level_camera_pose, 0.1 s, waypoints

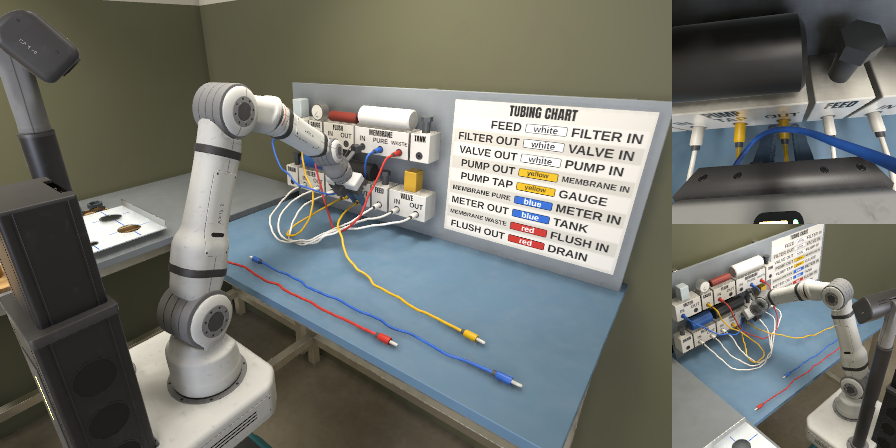R 59 439 1186, 40 79 47, 75 1 -66, 22. Camera 531, -1 40 92, 100 2 0
R515610546540579547575501434022

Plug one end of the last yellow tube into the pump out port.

R509604540539579546576500435022
